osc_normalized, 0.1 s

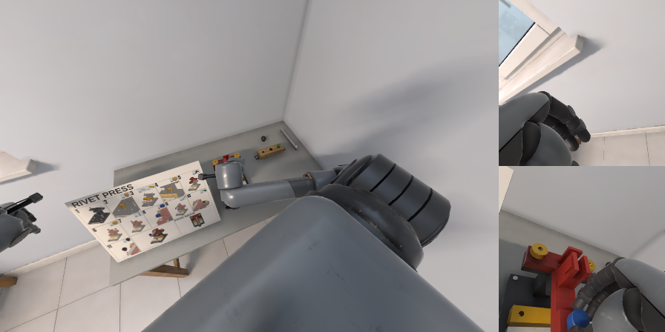R 427 -218 944, 2 0 -100, 70 -71 2, 16, tips 17 34 121, 25 67 124, 6 66 123, -14 43 56. L 647 400 999, -7 18 -98, -94 -34 1, 35, tips 16 -21 124, 26 -72 125, 6 -73 125, -13 -40 67. Base. Head -39 55. Camera 106 -45 1533, 45 -36 -82, -62 -78 0

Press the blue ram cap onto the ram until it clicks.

[-0.007, 0.000, -0.002, 0.000, 0.000, 0.000, 0.96, 0.000, 0.000, 0.000, 0.000, 0.000, 0.000, 0.000, 0.000, 0.000, 0.000, 0.000, 0.000, 0.000, 0.000, 0.000, 0.000, 0.000, 0.000, 0.28, 0.000, 0.000, 0.000, 0.000, 0.000, 0.000, 0.000, 0.000, 0.000, 0.000, 0.000, 0.000, 0.000, 0.000, 0.000, 0.000, 0.000]
